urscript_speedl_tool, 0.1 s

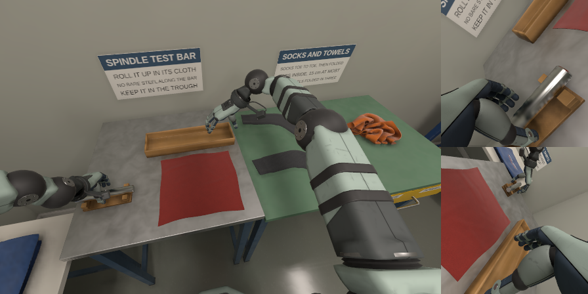R 9 458 508, -4 99 13, -98 -1 -22, 81, tips 13 -10 103, 18 89 104, 3 90 105, -11 90 102. L -382 562 311, -1 100 1, 23 1 -97, 52, tips 13 -6 105, 18 -72 106, 4 -69 105, -10 -69 102. Base. Camera 1461, 0 74 67, 100 0 0

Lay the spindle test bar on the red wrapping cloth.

speedl(in_tool([0.000, 0.000, 0.000, 0.00, 0.00, 0.00]), a=5) # right
rq_move(0) # right
set_thumb([0.000, 0.000, 0.000]) # right
set_index([0.000, 0.000, 0.000]) # right
set_middle([0.000, 0.000, 0.000]) # right
set_ring([0.000, 0.000, 0.000]) # right
speedl(in_tool([-0.002, 0.001, 0.008, 0.00, 0.00, 0.00]), a=5) # left
rq_move(108) # left
set_thumb([0.000, -0.010, 0.000]) # left
set_index([0.000, 0.015, 0.000]) # left
set_middle([0.000, 0.016, 0.000]) # left
set_ring([0.000, 0.016, 0.000]) # left
set_base([0.000, 0.000, 0.00])
